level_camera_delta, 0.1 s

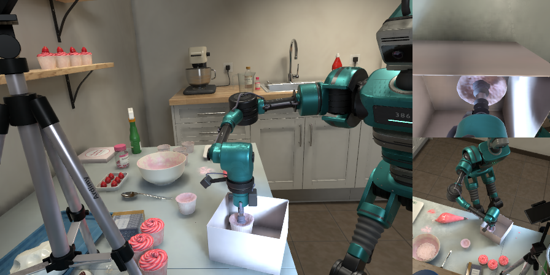R 63 434 634, 0 100 0, 12 0 99, 40. Camera 477, -2 30 95, 100 7 0

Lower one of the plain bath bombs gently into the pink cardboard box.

R500492500499500501500
